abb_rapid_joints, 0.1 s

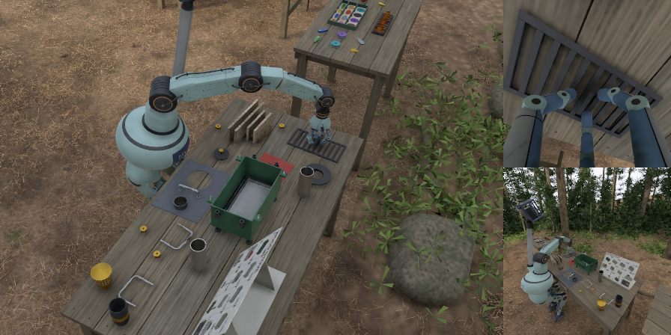R joints -28 59 46 -6 66 -147, 575 322 33, 0 0 -100, -100 5 0, 38, tips 0 -27 147, 23 13 146, -23 13 146. Torso joints 167. Base. Camera 952 -1382 1575, -27 65 -71, 90 42 5
MoveAbsJ [-28.1,58.9,45.9,-6.0,65.6,-147.1], vmax, fine, tool0;
g_MoveTo 37.6;
Set_thumb [0.0,-27.1,146.8];
Set_index [22.8,13.5,146.4];
Set_middle [-23.3,13.2,146.3];
Set_torso [167.0];
Set_base [0.0,0.0,0.0];

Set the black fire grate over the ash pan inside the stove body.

g_MoveTo 28.3;
Set_thumb [0.0,-22.2,146.8];
Set_index [18.8,11.5,146.3];
Set_middle [-19.4,11.2,146.3];
Set_base [0.0,-0.1,0.0];
